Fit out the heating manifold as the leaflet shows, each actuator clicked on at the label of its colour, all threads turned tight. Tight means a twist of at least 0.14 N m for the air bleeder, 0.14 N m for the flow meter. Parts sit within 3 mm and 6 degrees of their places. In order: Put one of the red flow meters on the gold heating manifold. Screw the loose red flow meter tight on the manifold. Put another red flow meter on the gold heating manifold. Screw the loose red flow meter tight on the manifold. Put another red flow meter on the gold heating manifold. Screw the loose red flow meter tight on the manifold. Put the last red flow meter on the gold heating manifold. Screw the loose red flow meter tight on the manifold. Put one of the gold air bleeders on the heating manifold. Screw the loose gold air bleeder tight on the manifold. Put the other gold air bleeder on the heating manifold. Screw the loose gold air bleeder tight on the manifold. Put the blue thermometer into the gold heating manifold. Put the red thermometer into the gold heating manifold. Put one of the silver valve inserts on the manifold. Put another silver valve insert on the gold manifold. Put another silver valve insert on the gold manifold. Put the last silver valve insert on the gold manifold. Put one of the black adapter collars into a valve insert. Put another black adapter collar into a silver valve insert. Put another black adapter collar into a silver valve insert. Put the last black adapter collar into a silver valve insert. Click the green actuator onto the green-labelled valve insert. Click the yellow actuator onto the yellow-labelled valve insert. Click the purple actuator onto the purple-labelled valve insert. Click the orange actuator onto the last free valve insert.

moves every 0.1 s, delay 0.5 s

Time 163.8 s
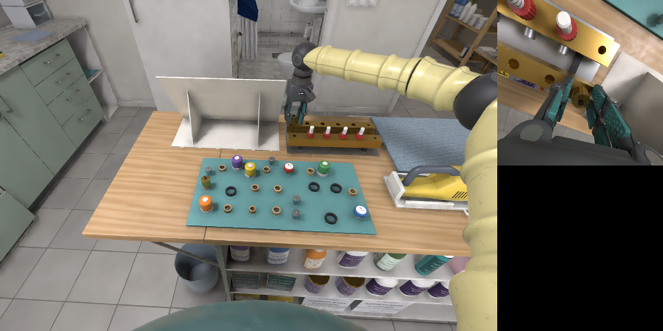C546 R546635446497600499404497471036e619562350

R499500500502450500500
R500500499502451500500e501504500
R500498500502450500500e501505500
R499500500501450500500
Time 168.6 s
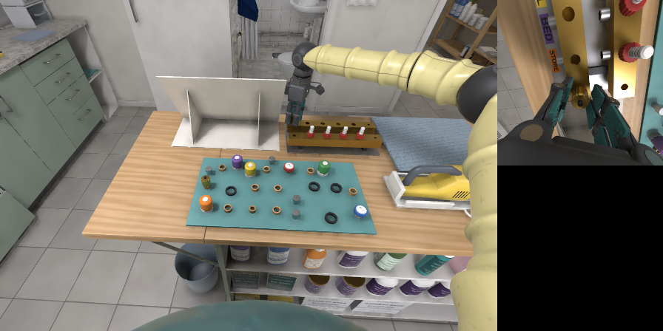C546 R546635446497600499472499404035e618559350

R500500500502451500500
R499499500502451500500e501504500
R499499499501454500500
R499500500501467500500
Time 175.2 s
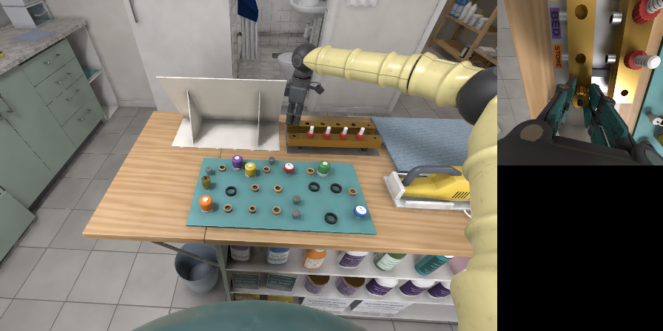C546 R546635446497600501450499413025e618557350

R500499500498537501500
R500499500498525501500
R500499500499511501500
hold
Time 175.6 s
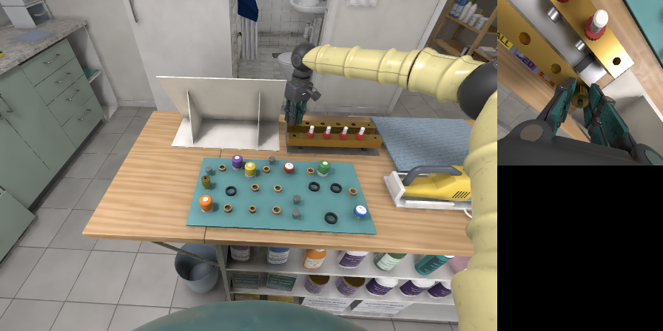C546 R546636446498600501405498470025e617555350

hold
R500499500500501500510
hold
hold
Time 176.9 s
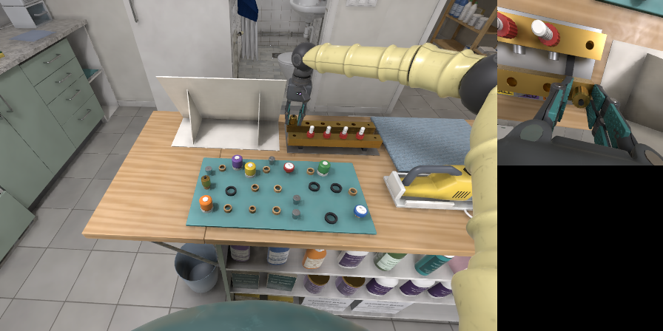C546 R546635446497600499401497516035e617553350

R513490465e530490479
R512498453e537495474
R504503445e535496474
R493505443499499500500e527495478
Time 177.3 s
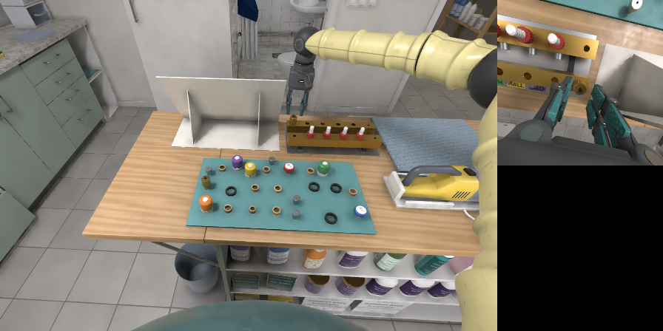C546 R547619445497600500401497516035e619546347

R479507447499498500500e514495487
R466509451499498499511e502496497
R454509458499498499500e488495508
R446509465499498500500e478494515
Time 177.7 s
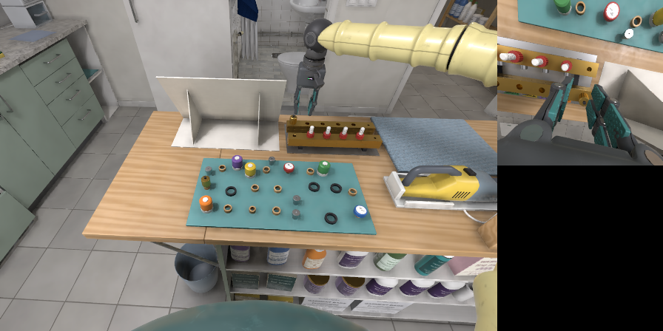C546 R551616428497600500401497516035e633543337

R441509470499498500500e468494521
R439509474499498499500e462495524
R438510475500498500500e457496525
R439510475500498500500e457497523
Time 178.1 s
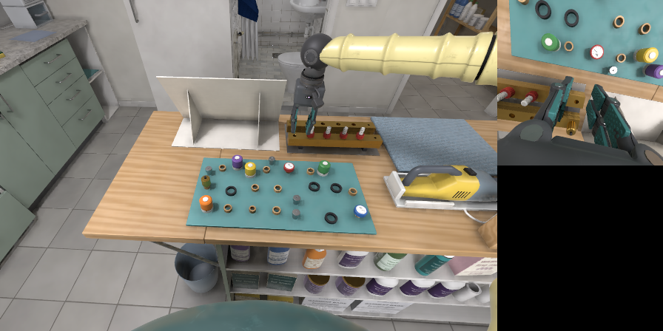C546 R541619406498600501401498514046e635540334

R443509476500497500500e457498521
R446508478e457499519
R451508480500498500500e459500517
R456508481500498500500e462501514
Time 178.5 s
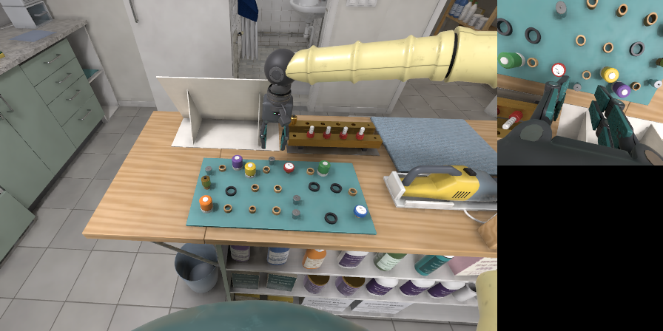C546 R515623393499600500401499511046e619537344

R462508484e467502511
R467508486500499501500e471502509
R473508489e475504508
R479508491
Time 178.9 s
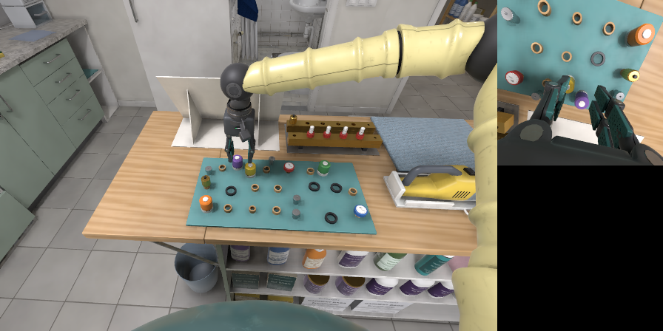C546 R490627383500600500400500508046e600536353

R486508494
R492507497
R496504499
hold
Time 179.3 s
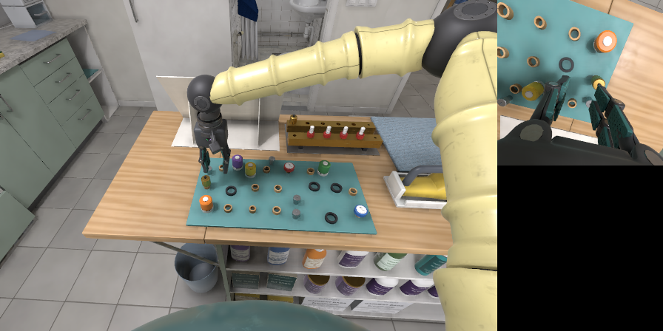C546 R474631377500600500400500506046e587537358

hold
hold
hold
R499505500
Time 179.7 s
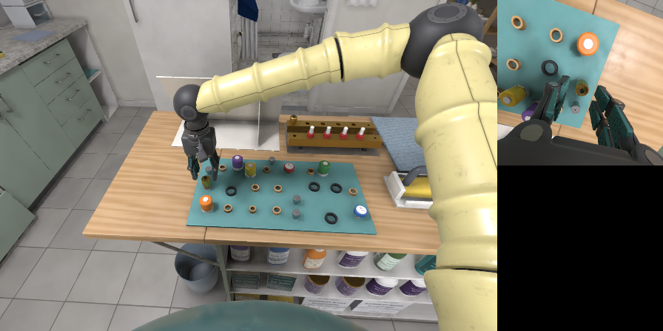C546 R469634375500600500400500506046e582538359

R498510500
R499513500e497509503
R499514500e498509503
R500513499e497509503
R500510499
R500507499500499500500
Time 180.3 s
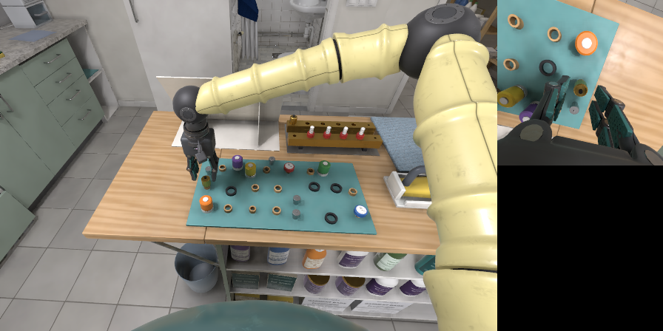C546 R468636375500600500400500506046e581539359

R499505500500499500460
R499503500500500500460
R500501500500500500460
R500500499500500500468
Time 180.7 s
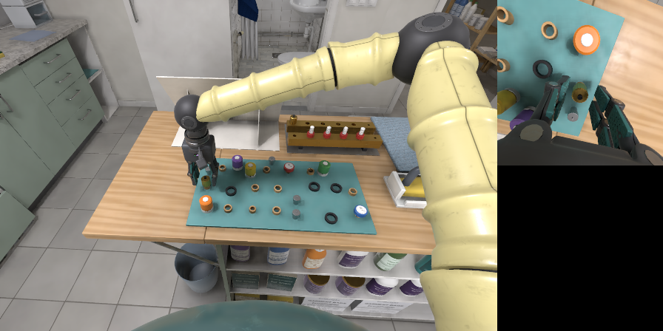C546 R468642375500600500400500506046e581543361

hold
hold
R500500500
hold
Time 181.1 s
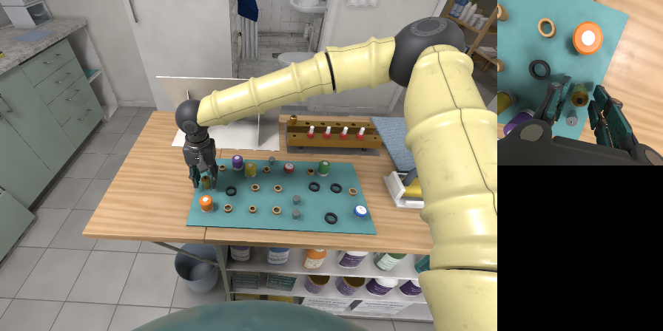C546 R468643375500600500400500505026e581543361

hold
R500489500
R500478500500498500500e505489496
R503470501500489500500e509490495
R509469503500478500500e514497496
R520474507500468500500e526507496
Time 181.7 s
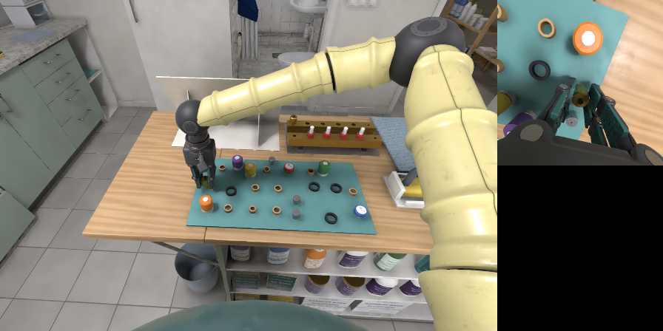C546 R468643375500600500400500505025e581543361

R530479511500460500500e533509494
R539484514499456499500e538508491
R544488516500456499500e541507488
R547492517500457500500e543508486
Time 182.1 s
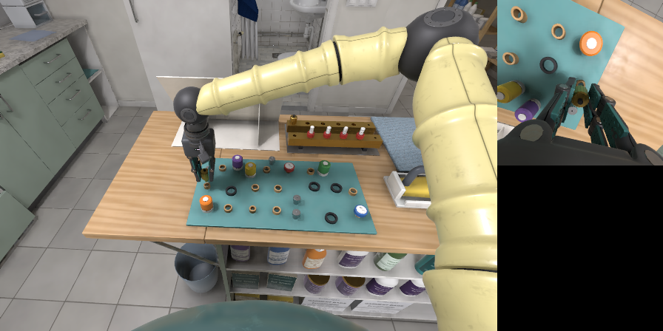C546 R470632375500600500401500487025e585540359

R548494517500458500500e541509485
R547497517500459499500e538510485
R546498516500459499500e536510484
R546497516500459499500e534509483
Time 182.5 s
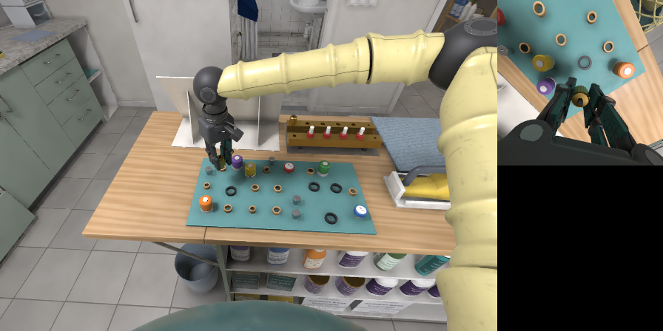C546 R486624381500600500428500431025e602543355

R546497517500459500500e533509482
R544497517500460500500e531509482
R543497517501460500500e527508483
R540498519501460499500e523508485
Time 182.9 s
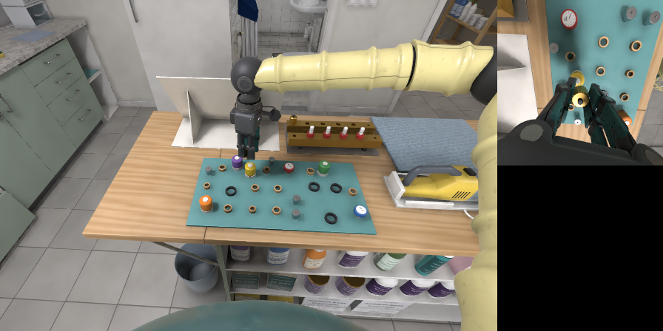C546 R507623388500600500484500401025e620548347

R536498523500460499500e517509489
R532499526500461499500e512507492
R527499531500466500500e505505497
R520499534500475500500e497503503
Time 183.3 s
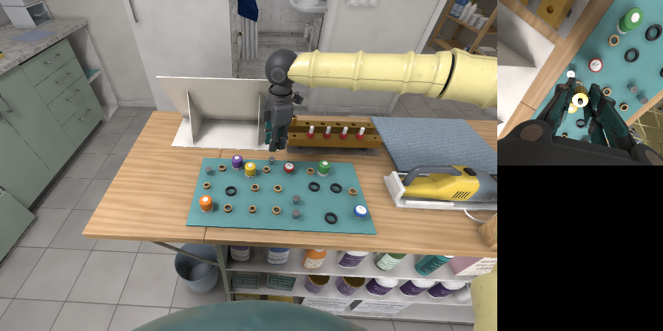C546 R527621396499600500544500410025e634552339

R510499534501487499500e491503508
R503500531501496499500
R499500526
R498500521
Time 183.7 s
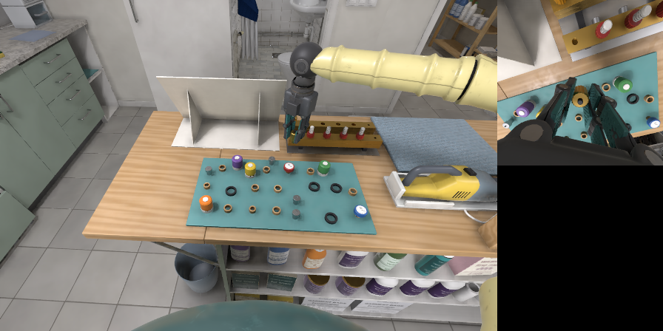C546 R542621408500600499586500448025e639555336

R498500515
R497500510
R498499505
hold
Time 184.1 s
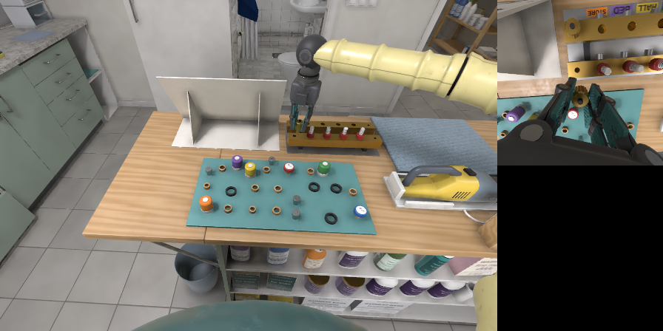C546 R545621421500600499591500459025e634556340

hold
hold
R499508500e501506500
R499515499e501511501
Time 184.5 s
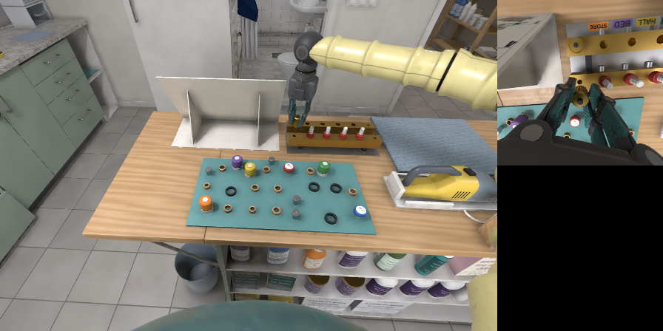C546 R545621426500600500591500459025e631556342

R500518499
R500516500
R499512500
R499507500
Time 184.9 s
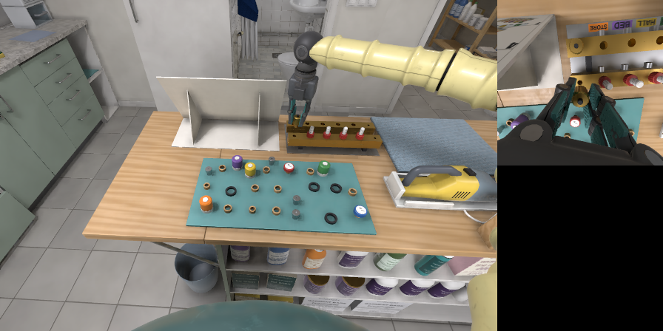C546 R545622426500600500591500459025e631557342

R500504499
R500504499
R500504500
R499503500
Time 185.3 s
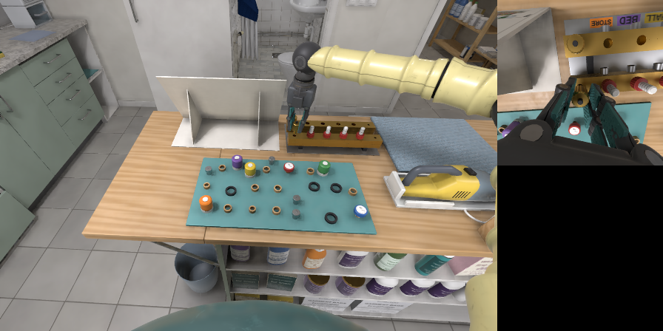C546 R545629426500600500591500459025e631560343

R499502500
hold
hold
hold
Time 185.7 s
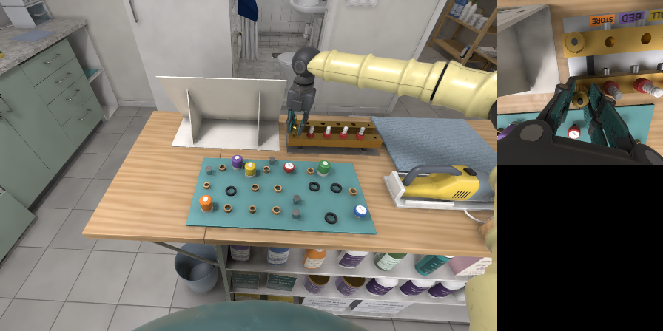C546 R545631426500600500591500459025e631561343

hold
R500502499
R500505499
R499505500
R499503500500503500500e501505500
R500502500500521500500e501504500
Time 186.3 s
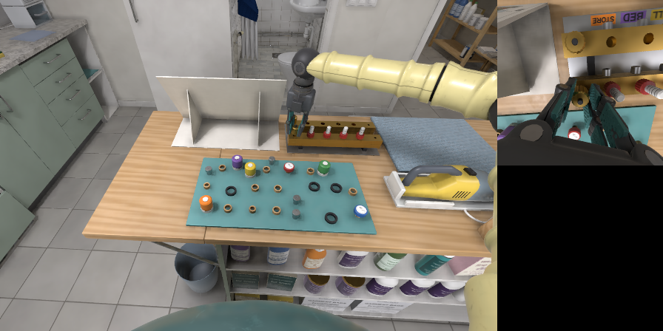C546 R545632426500600500591500459025e631561343

R500502500500541500500
R500502500500549500500e499496500
R500502500500551500500e500500500
R500502499500551500500
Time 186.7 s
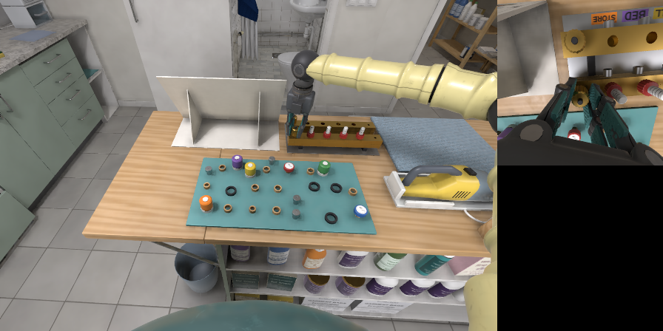C546 R545634426500600500590500457025e631562343

R500502499500551500500e499495500
R500502499500550500500e500499500
R500502499500551500500
R499502499500551500500e499496500
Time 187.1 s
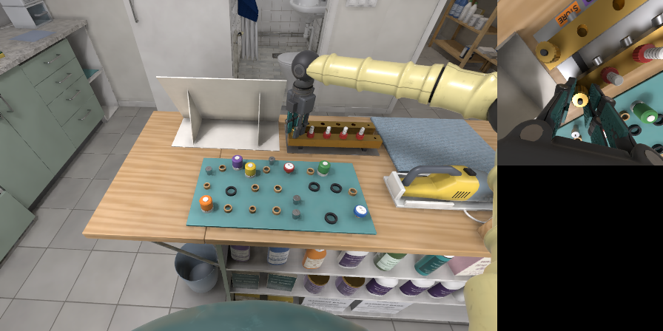C546 R545634426500600500543500410025e631561343

R499502499500550499500
R499502499500550499500e499497500
R499502499500550500500
R499502499500550500500e498497501
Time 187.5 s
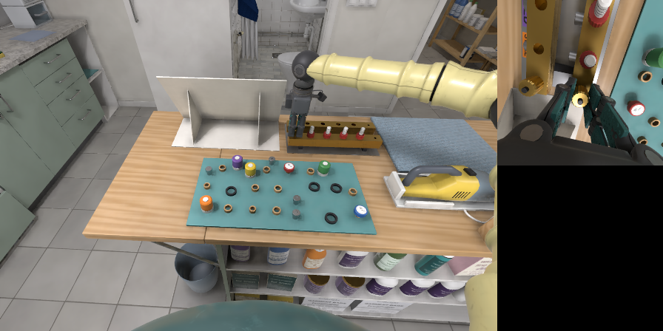C546 R545634426499600500467500405025e631559343

R499502499500551499500
R499502499500551500500e498497501
R499502499500551500500
R499502499500550500500e497494501
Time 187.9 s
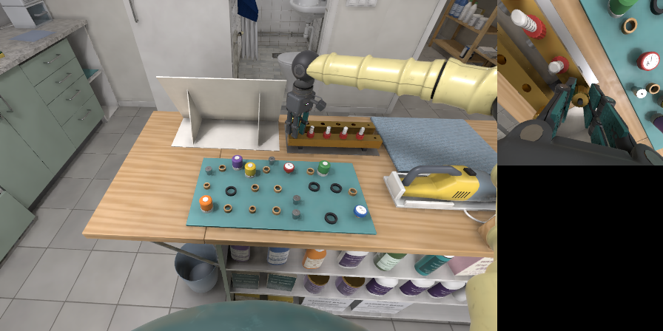C546 R545634426499600500411500454025e630557343

R499502499499550500500e497495501
R499502499499550500500e497495501
R499502499500551500500e498497501
R499502499500551500500
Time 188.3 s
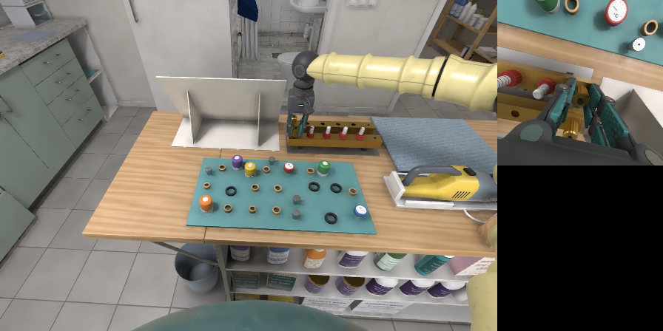C546 R545634427500600500405499530025e629554343

R499502500500547500500e497495501
R499502500500528500500
R499501500500510500500
hold
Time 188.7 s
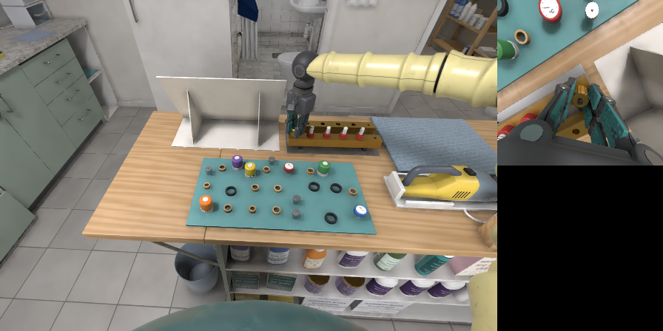C546 R545634427500600500452499588025e629552343

hold
R499500500500500500500
hold
hold
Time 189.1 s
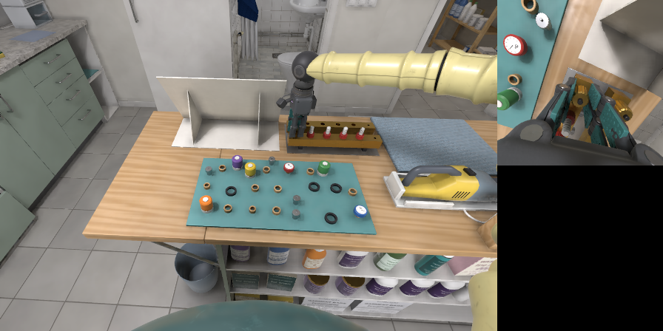C546 R545634427500600500496500600025e628550343

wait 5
R499500500500500500510
R499501500500497500500
R499501500500492500500
R500501499500476500500e502505500
R500500499500458500500
R500500500500451500500e501507501
R499499500500450500500
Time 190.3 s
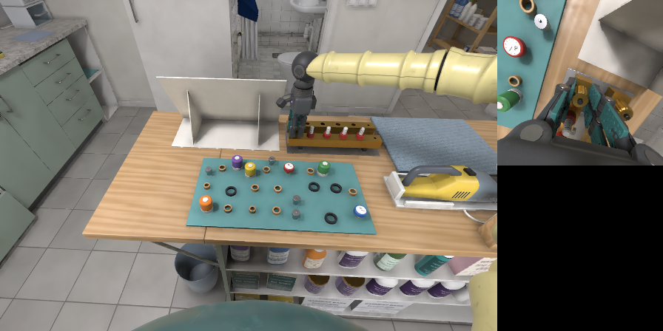C546 R545634426500600500496500600031e628550343

R499500499500449500500e501507501
R499500499500450499500e502507500
R500501500500450499500e501508501
R499499500500449500500
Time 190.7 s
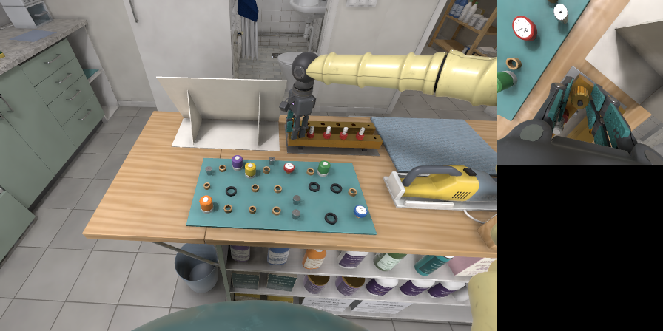C546 R545635426500600500452499588035e629552343

R500499500500450500500e502506500
R500500499500450500500
R500501500500450500500e501505500
R499500500500450500500e501505500
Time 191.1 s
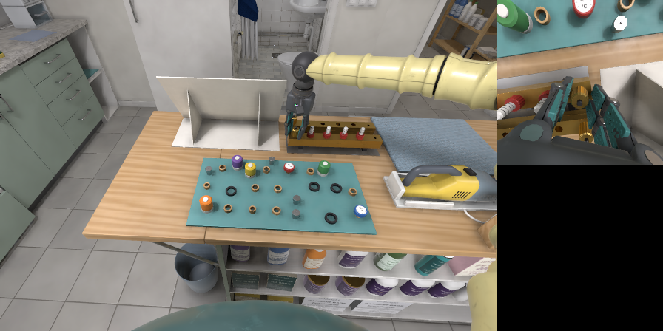C546 R545635426500600500404500529035e629555343

R499499500500450500500e501505500
R500499500500450500500e501504500
R500500499500450500500e502507500
R500500499500450500500
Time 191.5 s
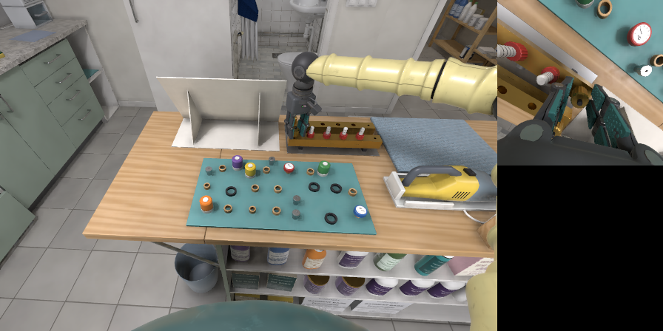C546 R545635426500600500411500455035e630557343

R500500500500450500500e501505500
R499499500500449500500
R500500500500453500500e501505500
R500499500500465500500
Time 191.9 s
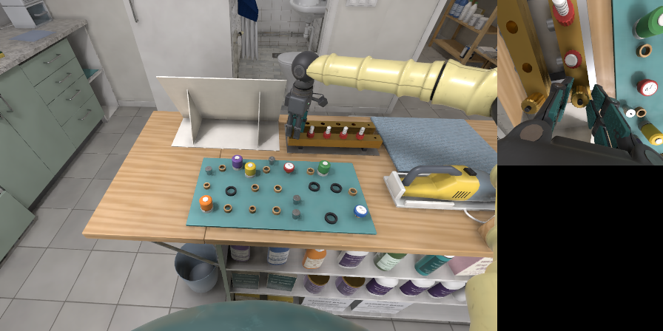C546 R545635426500600500468500405035e631560343

R500500500500480500465
hold
R499500499500505500500
R499500499500526500500e500499500
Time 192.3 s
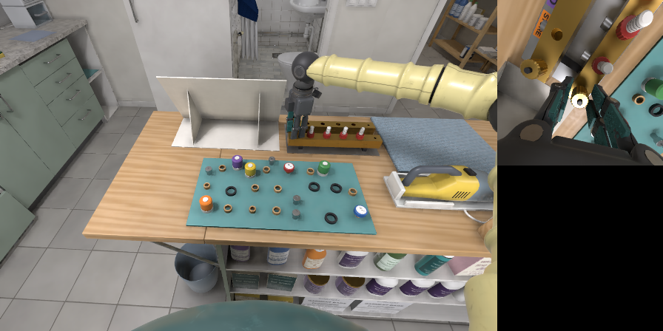C546 R545635426500600500543500410035e631561343

R499500499500543500500
R499500499500550499500e499497500
R499500499500551499500
R499500499500550500500e499496500
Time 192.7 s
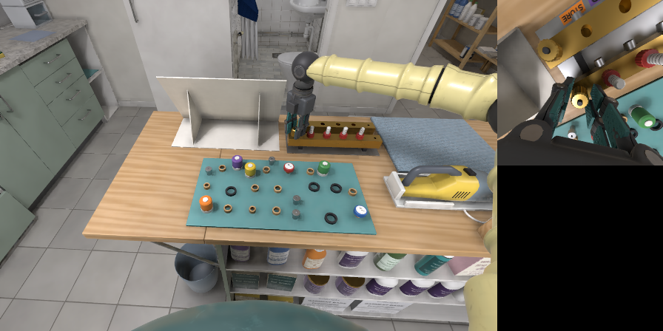C546 R545635426500600500564500423025e631561343

R499500499500551500500e500499500
R499500499500550500500
R499500499500550500500e499495500
R499500499500551500500
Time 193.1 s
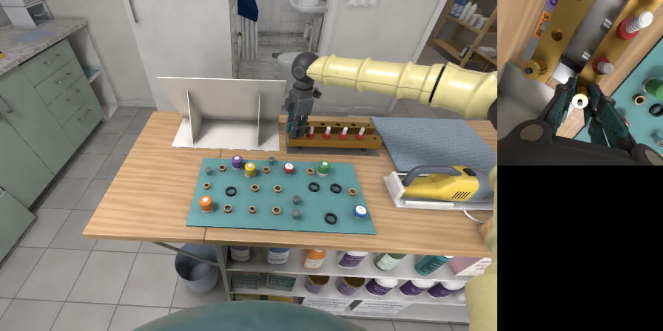C546 R545635426500600500505500400025e631560343

R499500499500550500500e499496500
R499500500500550500500
R499500500500550500500e499497500
R499500500500550500500
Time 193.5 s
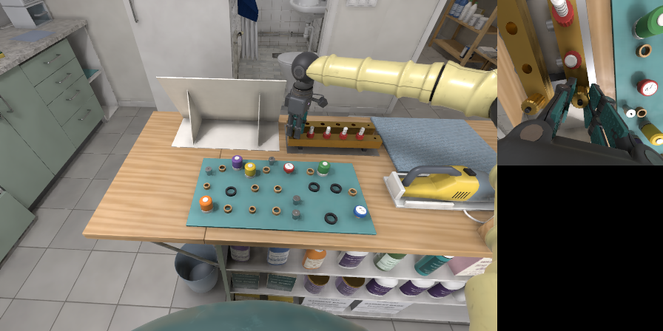C546 R545635426500600500434500425025e630558343

R499500500500550500500e498494500
R499500500500550499500e498495500
R499500500500550500500
R499500500500551500500e498494500
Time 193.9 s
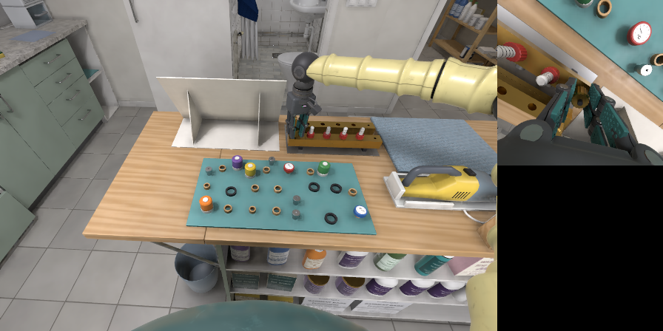C546 R545635426500600500400500492025e630556343

R499500500500551499500e498495500
R499500500500550500500
R499500500500539500500e498494500
R499500500500518500500
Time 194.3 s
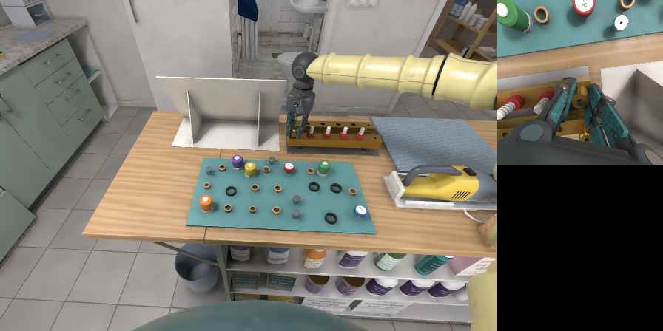C546 R545635426500600500423500563025e629553343

hold
hold
R499500500500498500510
R499500500500493500500
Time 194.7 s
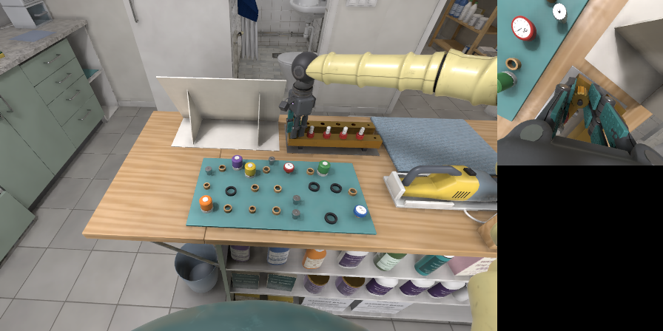C546 R545635426500600500486500599025e628550343

R499500500500476500500e502506500
R499500500500458500500
R499500500500451500500e502506500
R500499499500449500500e503508500
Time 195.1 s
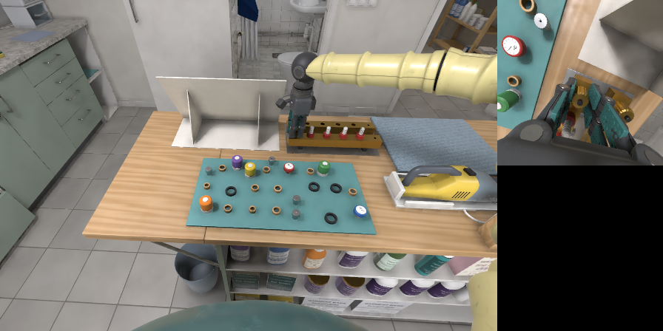C546 R545635426500600500495500600025e628550343

R500500499500449500500
R500500500500450500500e502507500
R499500500500450500500
R499500500500450500500e502507500
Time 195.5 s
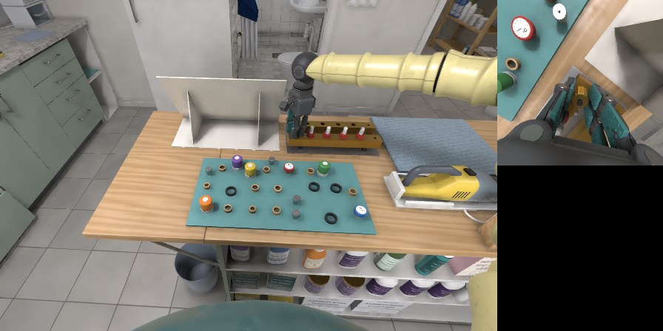C546 R545635426500600500453500588035e628552343

R500499499500450500500
R500500499500450499500e501505500
R499499500500450500500
R499500500500450500500e501505500
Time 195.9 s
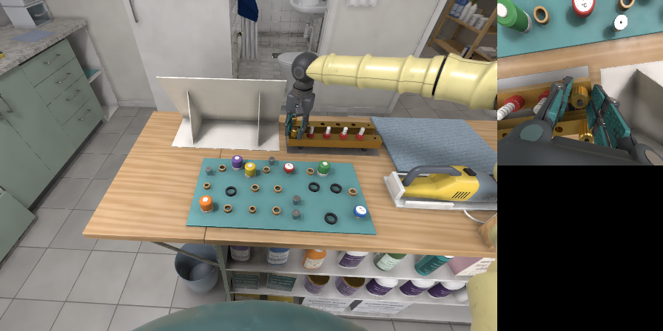C546 R545635426500600500405500530035e630555343

R500499500500450500500e502507500
R500500499500450500500
R500500500500450500500e501504500
R500500500500450500500
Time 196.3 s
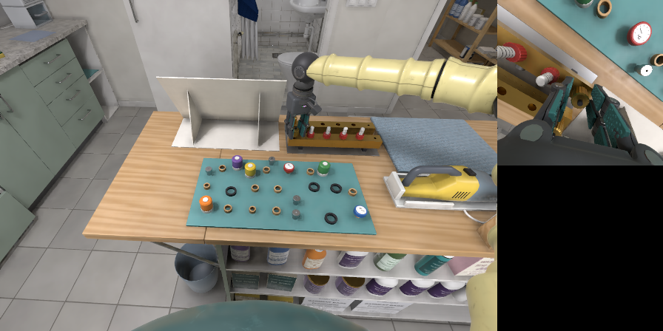C546 R545635426500600500411500455035e630557343

R500500500500451500500e501505500
R500499500500450500500
R500500500500453500500e501505500
R499499500500466500500
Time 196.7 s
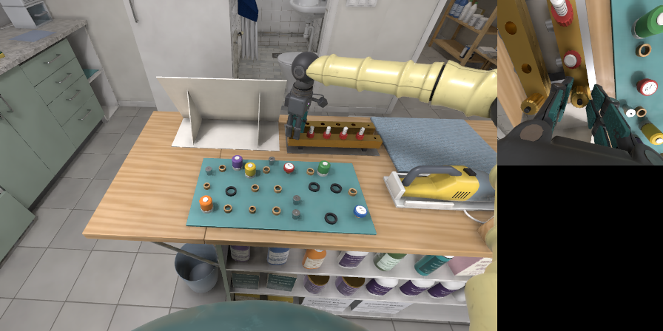C546 R545635426500600500467500406035e630560343

R499500499500479500465
R499500499500492500500
R500500500500506500500
R500500499500526500500e500500500
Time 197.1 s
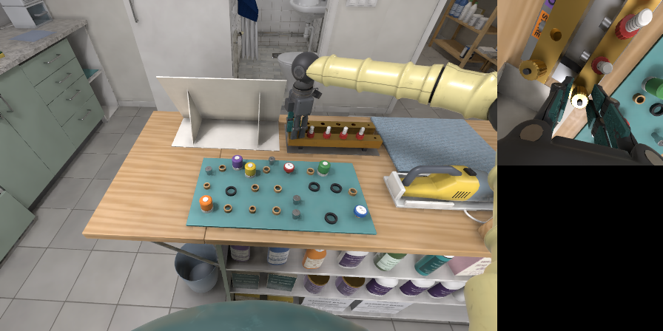C546 R545635426500600500541500409035e631561343

R500500499500543500500e500499500
R500500499500549500500e500498500
R500500499500551500500
R499500499500551500500e499496500
